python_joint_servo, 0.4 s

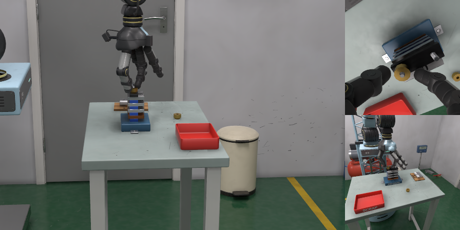R joints -13 11 -4 134 1 35 -48, 494 72 145, 0 0 -100, 57 82 0, 34, tips 0 -30 176, 30 123 159, 0 28 178, -30 122 159. Torso joints 500. Camera 361 -1657 533, 14 95 -27, 99 -14 1
arm.servo_j([-0.224, 0.190, -0.067, 2.332, 0.026, 0.618, -0.833])
arm.gripper.move(0.034)
arm.move_thumb(0.000, -0.030, 0.176)
arm.move_index(0.030, 0.123, 0.159)
arm.move_middle(0.000, 0.028, 0.178)
arm.move_ring(-0.030, 0.122, 0.159)
torso.move(0.500)

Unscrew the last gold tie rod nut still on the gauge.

arm.servo_j([-0.326, 0.193, -0.175, 2.331, 0.058, 0.619, -0.141])
arm.move_index(0.030, 0.125, 0.156)
arm.move_middle(0.000, 0.027, 0.178)
arm.move_ring(-0.030, 0.126, 0.156)
